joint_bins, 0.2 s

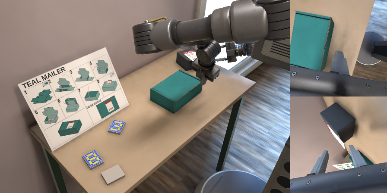R joints 12 53 -74 93 33 2 158, 475 -297 106, 84 46 -30, -41 16 -90, 54. L joints 69 18 -108 124 -60 -43 91, 342 44 164, 16 -32 -93, -98 4 -18, 0. Torso joints 924. Camera -104 973 875, 51 -60 -62, -76 -65 0

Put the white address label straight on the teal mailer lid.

131 123 129 124 125 127 128 125 128 128 128 128 128 128 128 0 128
